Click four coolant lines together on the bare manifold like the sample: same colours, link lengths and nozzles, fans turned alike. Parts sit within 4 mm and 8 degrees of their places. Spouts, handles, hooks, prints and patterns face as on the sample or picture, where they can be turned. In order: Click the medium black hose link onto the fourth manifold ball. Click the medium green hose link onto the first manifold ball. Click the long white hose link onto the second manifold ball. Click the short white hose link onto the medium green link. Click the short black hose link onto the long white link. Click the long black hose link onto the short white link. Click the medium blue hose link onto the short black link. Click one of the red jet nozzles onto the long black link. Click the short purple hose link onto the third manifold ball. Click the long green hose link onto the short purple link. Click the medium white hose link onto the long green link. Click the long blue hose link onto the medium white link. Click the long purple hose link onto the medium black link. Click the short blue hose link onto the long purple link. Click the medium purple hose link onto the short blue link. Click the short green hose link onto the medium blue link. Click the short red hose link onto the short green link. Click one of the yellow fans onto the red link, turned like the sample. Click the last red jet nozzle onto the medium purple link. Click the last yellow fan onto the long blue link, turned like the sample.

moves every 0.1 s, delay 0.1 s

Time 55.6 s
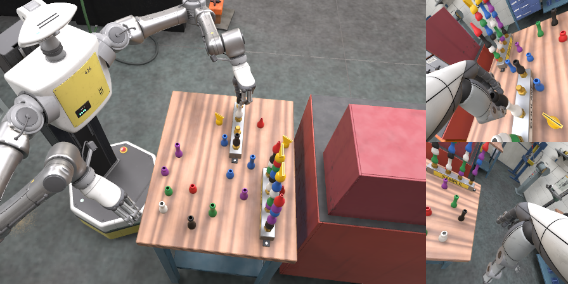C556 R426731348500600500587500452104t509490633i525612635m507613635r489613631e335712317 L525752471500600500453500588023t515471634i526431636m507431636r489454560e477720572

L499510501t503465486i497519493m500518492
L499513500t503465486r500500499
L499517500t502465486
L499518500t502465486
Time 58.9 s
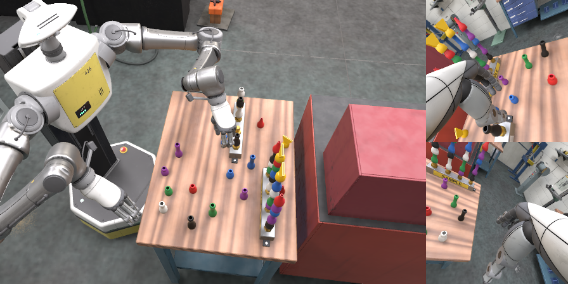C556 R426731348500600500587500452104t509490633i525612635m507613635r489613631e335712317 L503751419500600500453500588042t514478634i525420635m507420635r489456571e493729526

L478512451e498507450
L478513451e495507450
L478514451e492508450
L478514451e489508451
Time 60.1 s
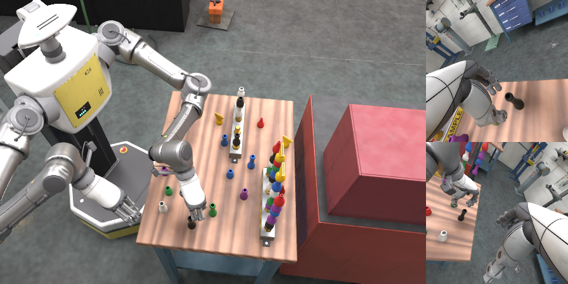C556 R426731348500600500587500452104t509490633i525612635m507613635r489613631e336712317 L478769359500600500453500588042t514478634i525420635m507420635r489456571e479736468

L498503497
hold
hold
hold
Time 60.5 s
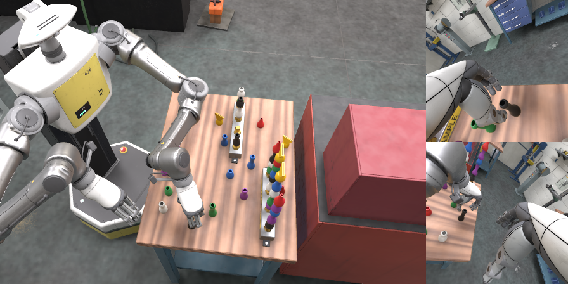C556 R426731348500600500587500452104t509490633i525612635m507613635r489613631e336712317 L476771355500600500453500588042t514478634i525420635m507420635r489456571e477737465

hold
hold
L500499502
hold
L500499502
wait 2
L501511502
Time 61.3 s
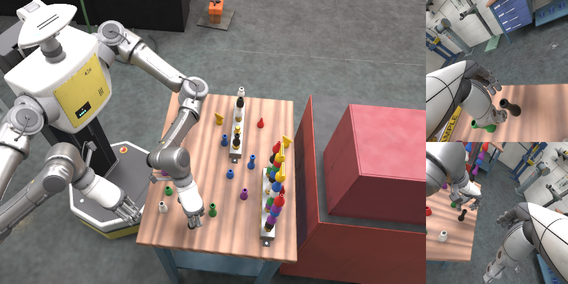C556 R426731348500600500587500452104t509490633i525612635m507613635r489613631e336712317 L476771356500600499453501588042t514478634i525420635m507420635r489456571e477737466

L501524502
L501534501e495515501
L500537501
L499534502500501500500
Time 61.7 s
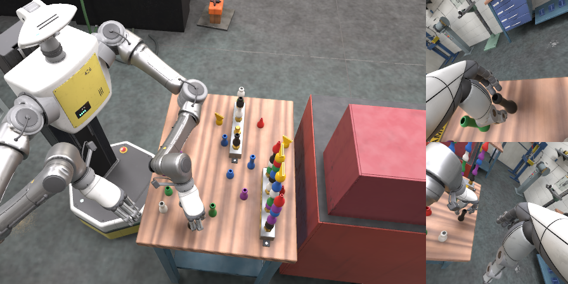C556 R426731348500600500587500452104t509490633i525612635m507613635r489613631e336712317 L477782356500600500453500588042t514478634i525420635m507420635r489456571e476741467

L499528502t500499500i500502500m500502500
L500516501500500500500t501496500i500505500m500505500
L499507501m500505500
Lt501496500i500505500m500505500
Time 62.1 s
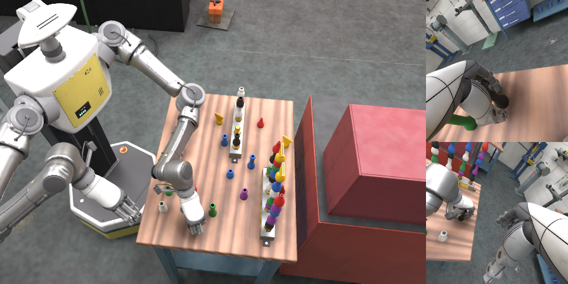C556 R426731348500600500587500452104t509490633i525612635m507613635r489613631e336712317 L477792356500600500453500588037t514476634i525423635m507423636r489456571e474747467

L500500502t500497500i500505500m500505500
L500499502t500497501i500505500m500505500
Lt500497501i500505500m500506500
Lt501496500i500505500m500506500
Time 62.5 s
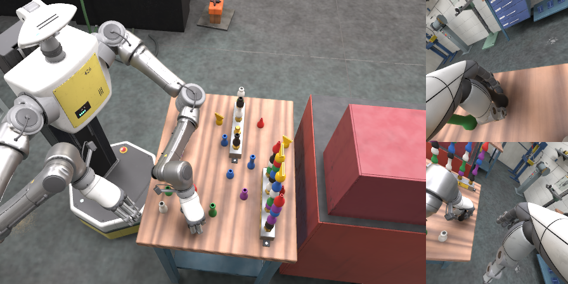C556 R426731348500600500587500452104t509490633i525612635m507613635r489613631e336712317 L477793356500600500453500588027t515473634i526429635m507429636r489456571e474748467

Lt500498500i500501500m500501500
Lt501492498i500502499m499502498
Lt501487496i499504498m499504497r500500497
Lt502484496i499507498m499507497
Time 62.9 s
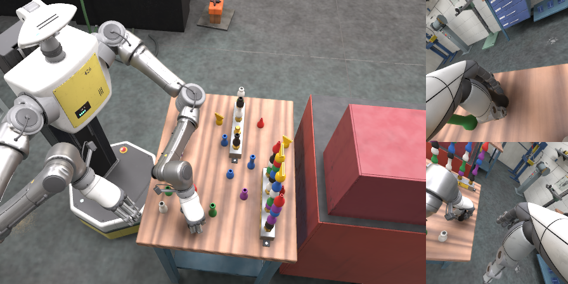C556 R426731348500600500587500452104t509490633i525612635m507613635r489613631e336712317 L477793356500600500453500588025t515472634i526430635m507431635r489456571e474748467

L500497501t501486496r500500497
L500487501t501487497i499508498r500500497
L500476504500499500500t501487497r500500497
L504467513t501486497r500500497
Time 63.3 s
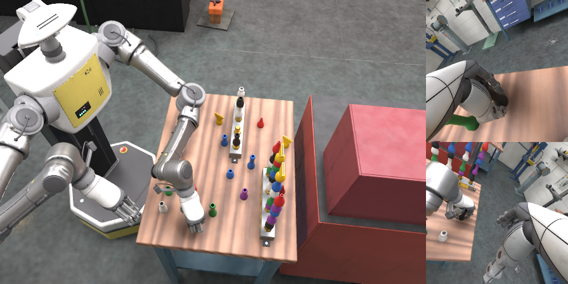C556 R426731348500600500587500452104t509490633i525612635m507613635r489613631e336712317 L477790356500600500453500588023t515470634i526430635m506432635r489456567e474747467

L508463524500499500500t501486497r500499497
L512463535t500486497r500499497e521484527
L515466542500499500500t500486496r500499497e522486534
L517469546t500486496e521487537
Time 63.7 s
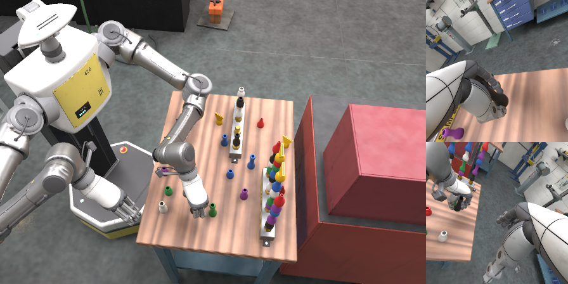C556 R426731348500600500587500452104t509490633i525612635m507613635r489613631e336712317 L481775366500600500452501588023t515470634i526430635m506432635r489455563e481742474

L517472548501499501500t500486496r500499498e518489538
L517474548501498501500t500486496e516488540
L517475549t500486496r500499499
L517476550t500486497
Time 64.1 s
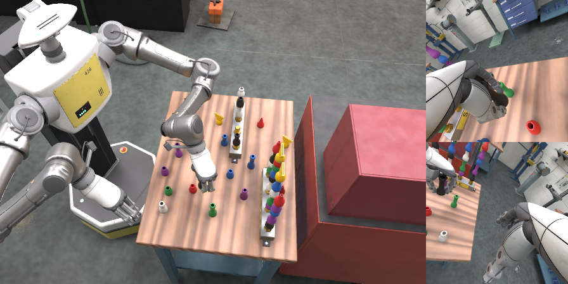C556 R426731348500600500587500452104t509490633i525612635m507613635r489613631e335712317 L488764385500600499450501586023t515470634i526430635m506432635r489454560e489737491

L518477550501499500500t500487497
L518478550t500487497
L518479551501498501500t500486496
L518481551t500486496
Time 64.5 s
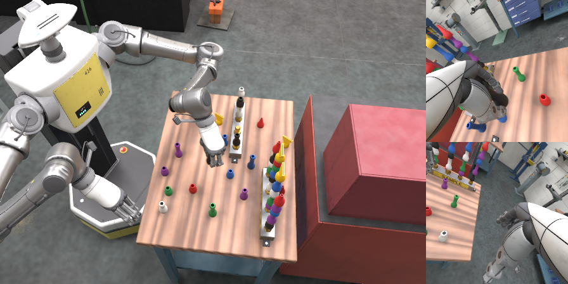C556 R426731348500600500587500452104t509490633i525612635m507613635r489613631e335712317 L496755405501600500449501586023t515470634i526430635m506432635r489454560e493732510

L519481551t499486496
L519481552500499500500t499486496
L519482552500498500500t499486496e495483548
L519483552t499487496
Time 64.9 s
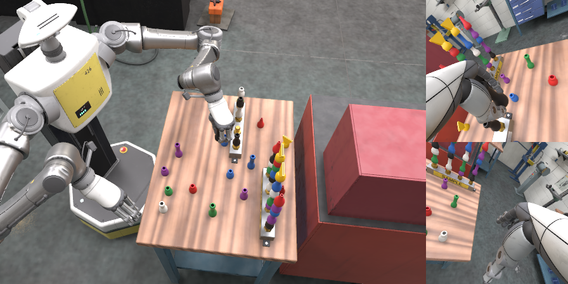C556 R426731348500600500587500452104t509490633i525612635m507613635r489613631e335712317 L504748426500600499447501585023t515470634i526430635m506432635r489454560e493728530

L519484552t499487496m501505498
L518486552501499501500t499486496
L518487552501498501500t499486497
L519487552t499486497
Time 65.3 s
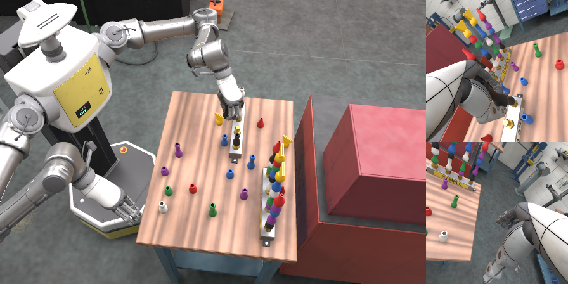C556 R426731348500600500587500452104t509490633i525612635m507613635r489613631e335712317 L512742447500600500446500584023t515470634i526430635m507432635r489454560e488721550

L519489552500499500500t499486497
L518491552500499500500t499486496
L519494553500498500500t499486496
L519498553t499486496
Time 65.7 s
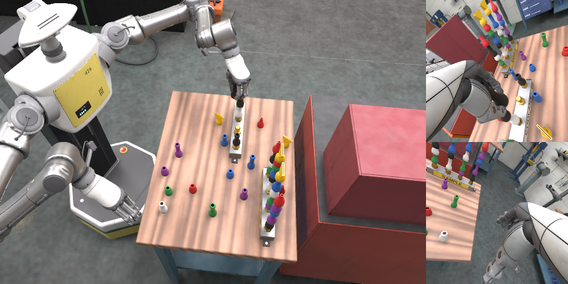C556 R426731348500600500587500452104t509490633i525612635m507613635r489613631e335712317 L520738469500600499444500583023t515470634i526430635m507432635r489454560e480714569

L518505550501499500500t499487496
L514515539501499500500t499487496
L509523526t499487497i498508498
L504518513500499500500t499487497
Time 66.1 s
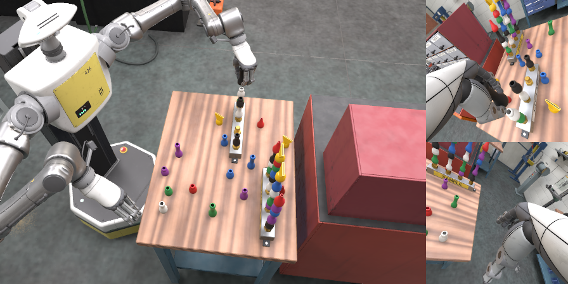C556 R426731349500600500587500452104t509490633i525612635m507613635r489613631e335713317 L527742487500600500443500582023t515470634i526430635m507432635r489454560e469709582

Lt499487497
Lt499486497
Lt499486497
Lt499486497
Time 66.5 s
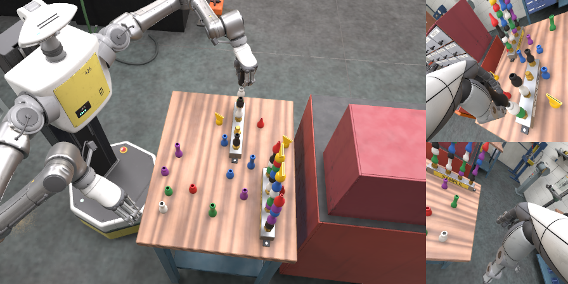C556 R426731348500600500587500452104t509490633i525612635m507613635r489613631e336713317 L528745489500600500442500582023t515471634i525430635m507432635r489454560e467709584

Lt499486496
Lt499486496
L498499499t498486496
Lt498486496
Lt498486497
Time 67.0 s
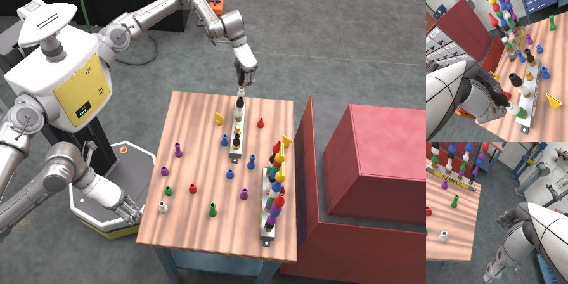C556 R426731348500600500587500452104t509490633i525612635m507613635r489613631e336713317 L527745489500600500442500582023t515470634i525430635m507432635r489454560e467709584

L499499501t498486497m499505499
Lt498486497
L499503501t498486496
L499511500t498486496m500505498
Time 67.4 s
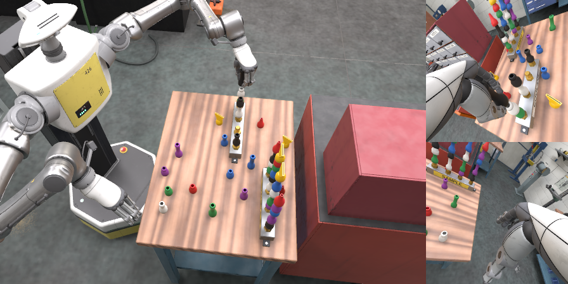C556 R426731348500600500587500452104t509490633i525612635m507613635r489613631e336712317 L527745489500600500442500582023t515470634i525430635m507432635r489454560e467709584

L499513500t498486496
L499507500t498486496
Lt498486496
Lt498486496
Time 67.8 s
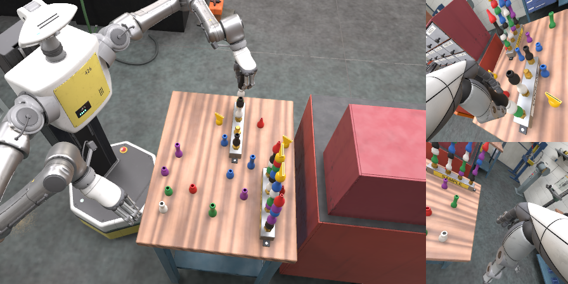C556 R426731348500600500587500452104t509490633i525612635m507613635r489613631e335713317 L527749489499600500442500582023t515470634i525430635m507432635r489454560e467711584

Lt498486496
L499500501t499478493i499513496m500509497r500500501
L499504501499500501500t501467487i498518494m499514494
L499507502t501466486i498518493m499515493
L499510501t501466486i497520493m499516493r500500499
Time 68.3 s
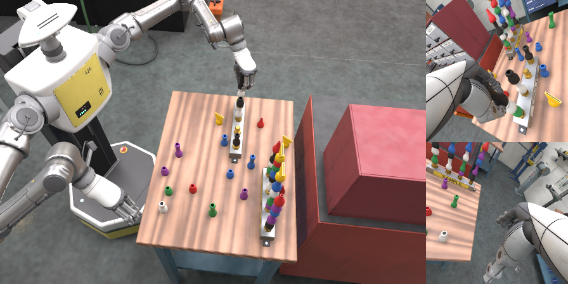C556 R426731348500600500587500452104t509490633i525612635m507613635r489613631e335712317 L527750489499600499442500582021t515469634i526430635m507433635r489454561e467711584

L499512501t500466487
L499517500t500466487
L499518500t500466487
L498517500t500466486m499514494
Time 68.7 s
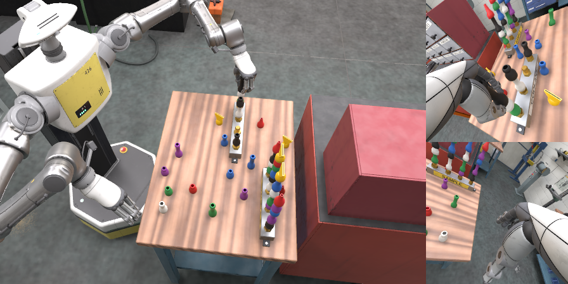C556 R426731348500600500587500452104t509490633i525612635m507613635r489613631e336712317 L528755489499600498442501582020t515469634i526431635m507434635r489454560e466713585

L498514501500500501500t504465486i497518494m499515493
L499504501t504466486
L498499501t504466486
L498499500t504466486
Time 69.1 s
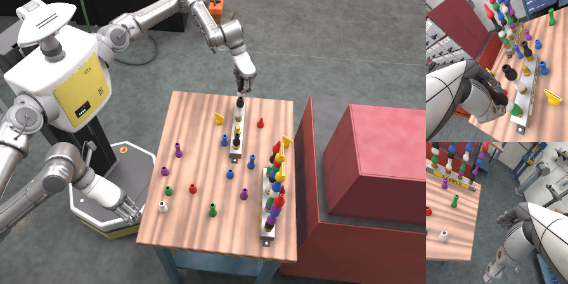C556 R426732348500600500587500452104t509490633i525612635m507613635r489613631e336713317 L528755489499600498442501582020t515469634i527431635m506434634r489454560e466714585

Lt504465486
Lt504465486
Lt504465486
L498499500t504466486
L498497500t504465486
Lt502482495i498509498m500508497
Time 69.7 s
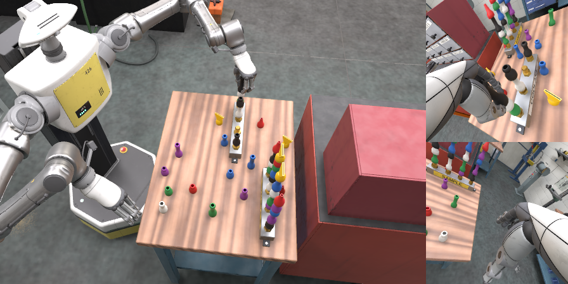C556 R426731348500600500587500452104t509490633i525612635m507613635r489613631e336713317 L528755489498600498442500582020t515469634i527431635m506433635r489454560e466713585

L498499500t500500501i500501500m500501500
L498498500t500501500i500499500m500500499
L498496500502499498500m500500499
L498489500503501498500t500500499i500499499m500500499
L497478499502505498500m500500499
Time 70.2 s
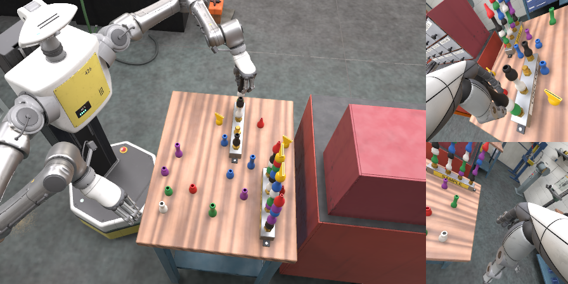C556 R426731348500600500587500452104t509490633i525612635m507613635r489613631e335712317 L528754489500600500442500581025t515471634i527428636m506431635r489454560e466713585

L498465499502509499500t499504499i500496499m500496499r500500501
L499455500502513499500t499507500i500493500m500491500r500502505
L496453493503515499500t499507500i499492500m500490501r500501506
L490461480503516499500r500501506
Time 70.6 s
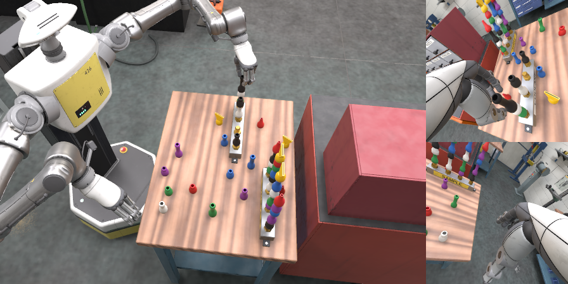C556 R426731348500600500587500452104t509490633i525612635m507613635r489613631e335712317 L527739489502600503454499589035t514476634i527424635m506425634r489455563e468709583

L485480467503517498500i499498500r500501506e523503473
L481505458503517498500m501499500r500501505
L479525456503517498500r500501504
L480534457502517498500
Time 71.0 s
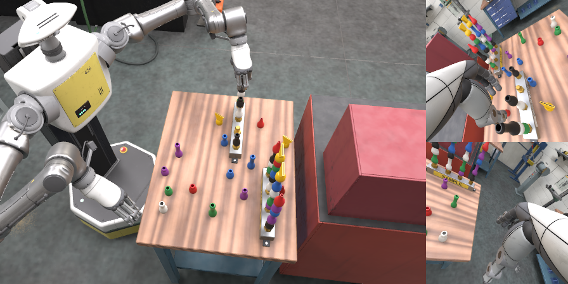C556 R426731348500600500587500452104t509490633i525612635m507613635r489613631e335712317 L521735475506600507477495597042t514478634i526420635m507421635r489456570e477709573

L481538460502517498500
L482541463502516498500
L483543465501516497500
L484545468501517497500
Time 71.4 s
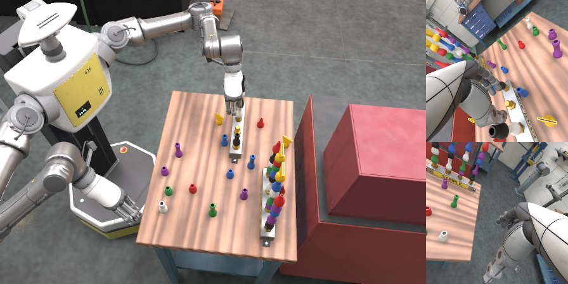C556 R426731348500600500587500452104t509490633i525612635m507613635r489613631e335712317 L514751458511599508501491600042t514479634i526420635m507421635r489456571e484720560

L486545473501516497500
L489543480501514497500
L493536487500512498500
L496527494500509498500
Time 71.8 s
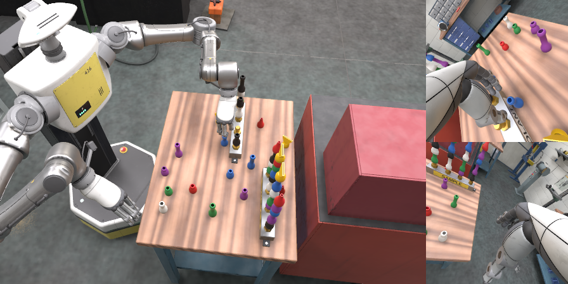C556 R426731348500600500587500452104t509490633i525612635m507613635r489613631e335712317 L509770447516598507522489597042t514479634i526420635m507421635r489456571e486732551

L498516499500505499500
L499507501
L499501501
hold
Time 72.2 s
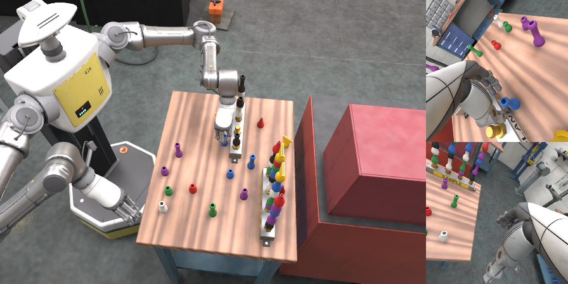C556 R426731348500600500587500452104t509490633i525612635m507613635r489613631e335712317 L509776446518598506528489595042t514479634i526420635m507421635r489456571e486736549

hold
L500515500
L500531500500501500500
L500538500
L500533501t500499500i500501500m500501500
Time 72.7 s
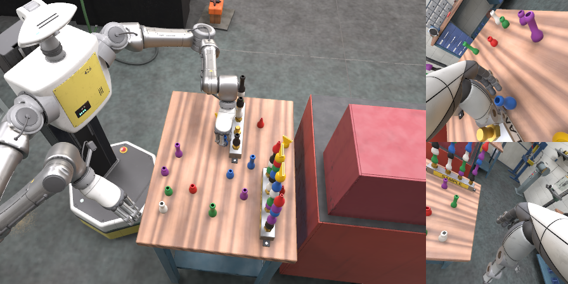C556 R426731348500600500587500452104t509490633i525612635m507613635r489613631e335712317 L509784446517598506529489595042t514479634i526420635m507421635r489456571e485740549

L499522501t501496500i500504500m500505500
L499509501
L499501501t501496500i500504500m500505500
Lt500497500i500504500m500505500
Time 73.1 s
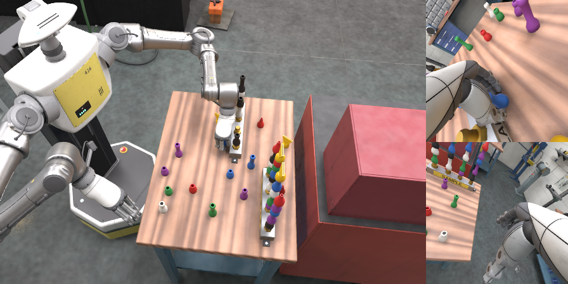C556 R426731348500600500587500452104t509490633i525612635m507613635r489613631e335712317 L509792446517598506529489595035t514475634i526424635m507425635r489456571e484745549

Lm500505500
Lt500497500i500504500m500505500
Lt500497500i500504500m500505500
Lm500502500
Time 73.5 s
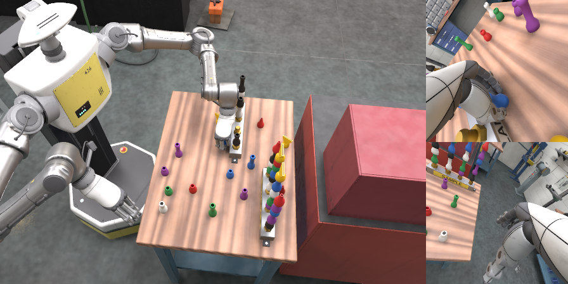C556 R426731348500600500587500452104t509490633i525612635m507613635r489613631e335712317 L509792446517598506529489595028t515473634i526428635m507430635r489456571e483745549

Lt500502500i500504500m500499500
Li500504500
Lt500497500i499500500m500503499
L499498500500499500500t501489498i499501499m499506498r500500498
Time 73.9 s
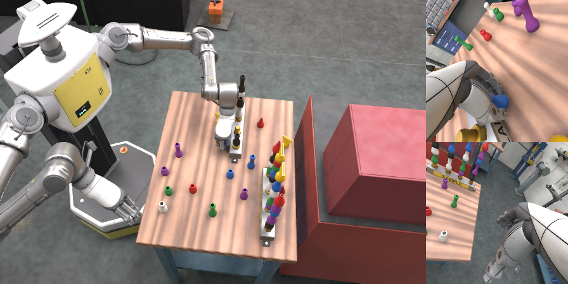C556 R426731348500600500587500452104t509490633i525612635m507613635r489613631e335712317 L509792446518598506529489595028t514475634i526431635m507430636r489456571e483745549

L499488500500497500500t501489498r500500497
L499476502500493500500t501492498m500503499r500500497
L495464508500489500500t500492498i500503499m500504498r500500497
L490457516499486500500t500491498i500504499m500505498r500500497
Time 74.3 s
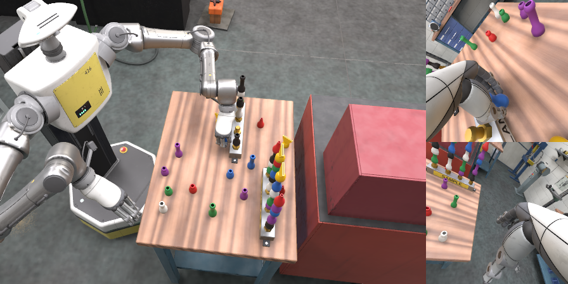C556 R426731348500600500587500452104t509490633i525612635m507613635r489613631e335712317 L509786447517598508522489597025t515472634i525430635m507432635r489456568e484743549

L486455525500485499500t500489498i500505499m500506498r500500497
L485456531500484500500t500488497m500506498r500500497
L487457534500484500500t501487497i499506499m500507498r500499497
L491457535500483501500t500487497r500499497
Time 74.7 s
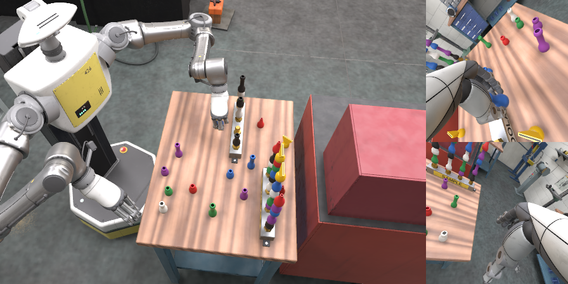C556 R426731348500600500587500452104t509490633i525612635m507613635r489613631e335712317 L503768457516598511500489599024t515471634i526430635m507432635r489456565e482734559

L501456532501483501500t501486497m499508498r500499497
L513456528501483501500t501486497i499507498
L528459520500484500500t500486497r500499498
L538464512500484500500t500486497
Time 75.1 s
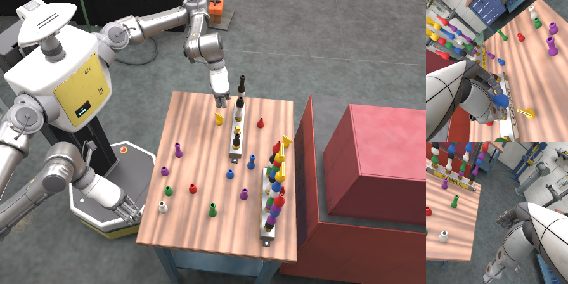C556 R426731348500600500587500452104t509490633i525612635m507613635r489613631e335712317 L506750470512598514477489597023t515471634i525431635m506433636r489455561e478720570

L542475504500485500500t500486496i499506498m500507497r500498499
L539486499501487500500t500486496
L528499498501490500500t500486496
L516507498500493499500t500485496
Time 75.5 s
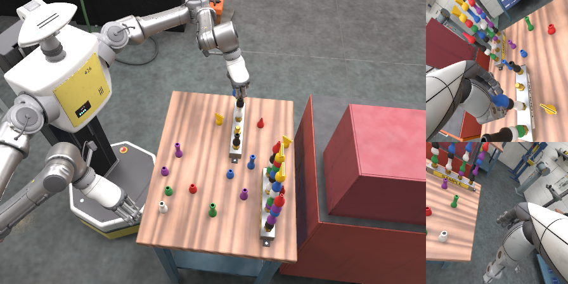C556 R426731348500600500587500452104t509490633i525612635m507613635r489613631e335712317 L522741471508598516458488590023t515472634i525431635m506433635r489453560e481716566

L507508500t500485496
L501503501500499499500t500485496
L499500501t500486496
Lt500486496
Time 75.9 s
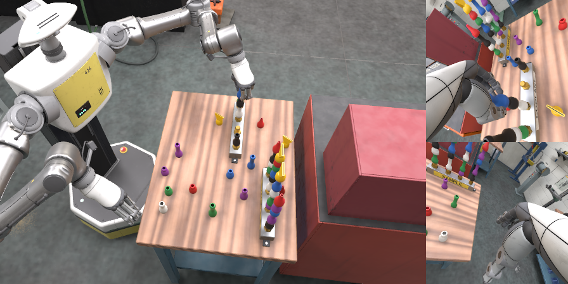C556 R426731348500600500587500452104t509490633i525612635m507613635r489613631e335712317 L525744471508598517453489588023t515472634i525431635m506433635r489453560e482717564

L499500500t500482495i499507498m500509496
L500503498502500501500t502471490i499513496m500514493r500501501
L500506497504500502500t502466487i498516495m499516492
L500509498t502465487m499517493
L499511499t502465487i497516495
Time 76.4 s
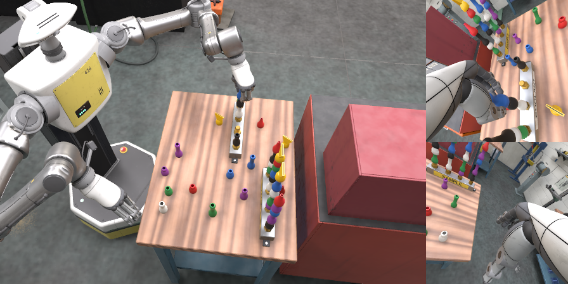C556 R426731348500600500587500451104t509490633i525612635m507613635r489613631e335712317 L525745470507598520454486587022t515471634i526432635m507433635r489454561e483718562

L499514501t502466487m499517492r500499499
L499516501t502465487
L499516501t502465486
L500518501t504464486
